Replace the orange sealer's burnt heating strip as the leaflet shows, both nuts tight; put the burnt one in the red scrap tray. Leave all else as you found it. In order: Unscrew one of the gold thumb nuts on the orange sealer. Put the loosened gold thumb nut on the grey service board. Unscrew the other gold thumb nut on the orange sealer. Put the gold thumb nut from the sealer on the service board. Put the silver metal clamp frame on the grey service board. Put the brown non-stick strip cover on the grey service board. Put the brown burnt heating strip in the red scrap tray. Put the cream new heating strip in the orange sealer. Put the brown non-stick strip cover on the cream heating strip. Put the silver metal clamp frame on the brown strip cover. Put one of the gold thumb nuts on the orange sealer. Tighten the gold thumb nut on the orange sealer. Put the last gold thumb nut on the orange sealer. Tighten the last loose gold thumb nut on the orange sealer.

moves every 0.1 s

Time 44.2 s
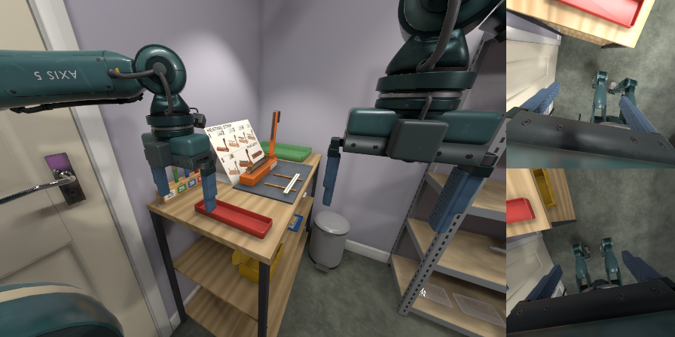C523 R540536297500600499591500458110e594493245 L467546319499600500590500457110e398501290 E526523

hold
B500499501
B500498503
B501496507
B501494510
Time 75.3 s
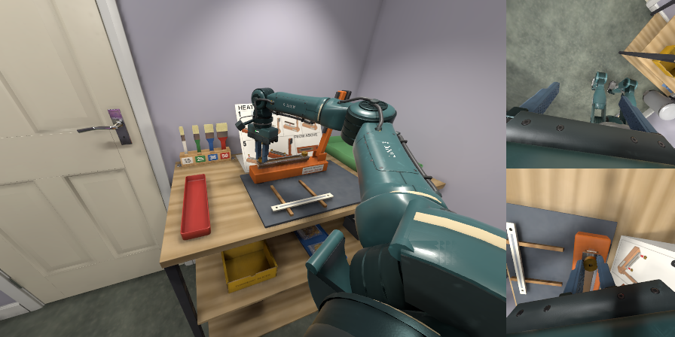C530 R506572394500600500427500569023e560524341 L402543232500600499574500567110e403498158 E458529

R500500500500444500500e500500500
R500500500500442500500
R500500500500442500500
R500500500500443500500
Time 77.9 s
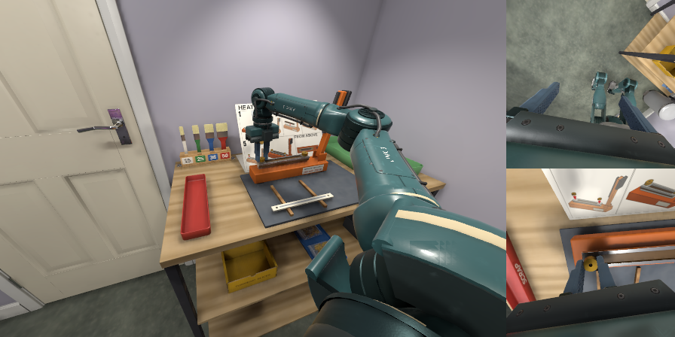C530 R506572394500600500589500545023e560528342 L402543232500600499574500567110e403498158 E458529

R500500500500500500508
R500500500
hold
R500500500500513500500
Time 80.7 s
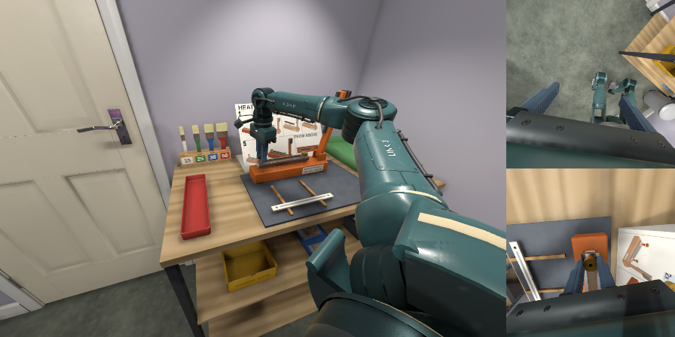C530 R506572394500600500455500589024e560523341 L402543232500600499574500567110e403498158 E458529

hold
R500500500500487500500
R500500500500464500493
R500500500500448500504
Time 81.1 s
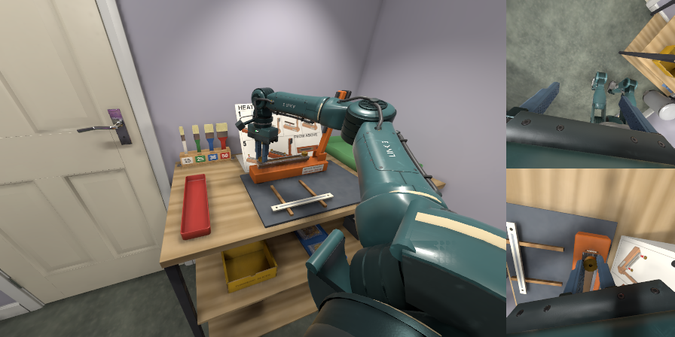C530 R506572394500600500427500569023e560523341 L402543232500600499574500567110e403498158 E458529

R500500500500444500500
R500500500501443500500
R500499500501442500500e501500500
R500499500500443500500
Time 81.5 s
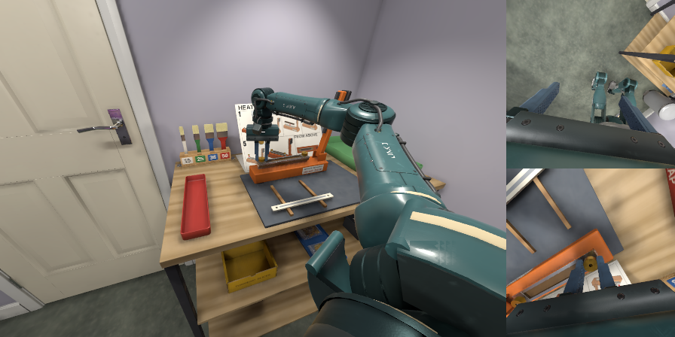C530 R506572394500600500401500490023e560525342 L402543232500600499574501567110e403498158 E458529

R500499500500443500500
R500499500500443500500
R500499500500442500500
R500499500500443500500e501500499
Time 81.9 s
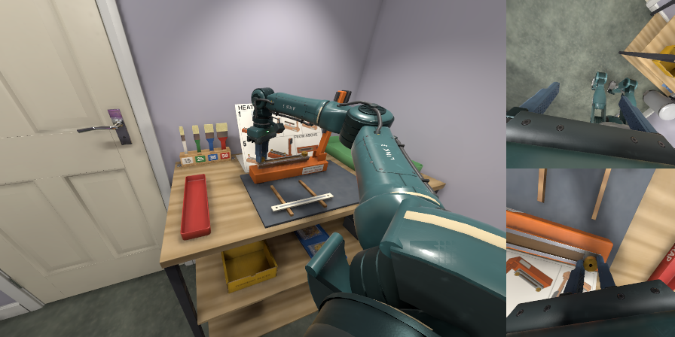C530 R506572394500600500442500418023e560526342 L402543232500600499574500567110e403498158 E458529

R500499500500443500500
R500499500500442500500
R500499500500443500500
R500499500500443500500e500500500
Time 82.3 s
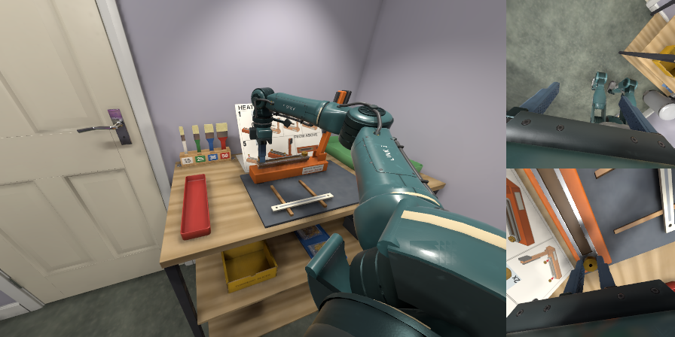C530 R506572394500600500524500403023e560527342 L402543232500600499574500567110e402498158 E458529

R500499500500443500500
R500499500500443500500
R500499500500442500500
R500499500500442500500
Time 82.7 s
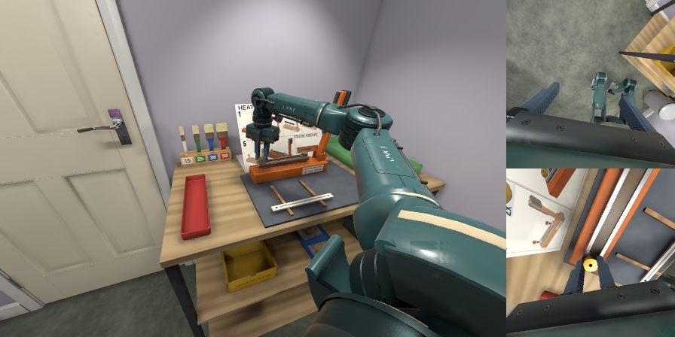C530 R506572394500600500589500455023e560528342 L402543232500600499574500567110e403498158 E458529

R500499500500443500500e501500499
R500499500500443500500
R500499500500443500500
R500499500500456500500
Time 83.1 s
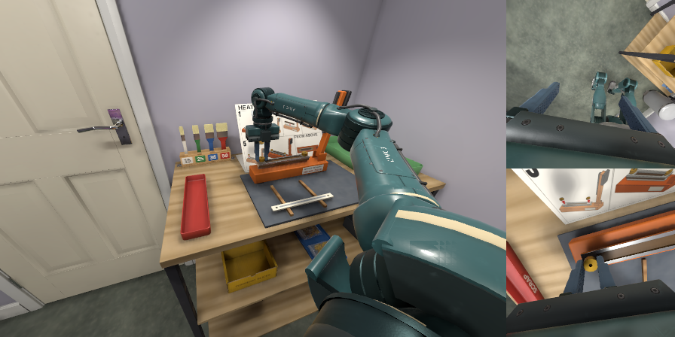C530 R506572394500600500593500536023e560528342 L402543232500600499574500567110e403498158 E458529

R500499500500479500500
hold
hold
R500499500500500500510
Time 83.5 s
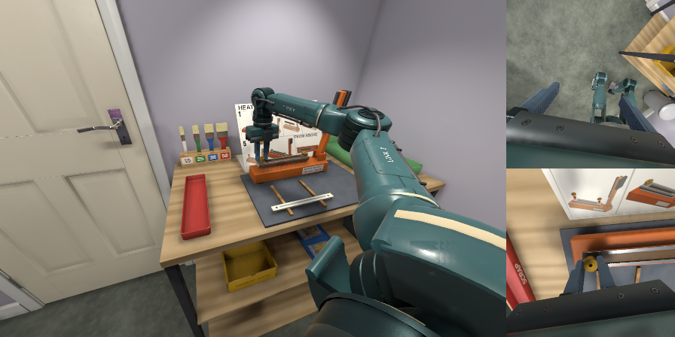C530 R506572394500600500589500545023e560528343 L402543232500600499574500567110e403498158 E458529

R500499500500500500508
hold
hold
R500501499500504500500
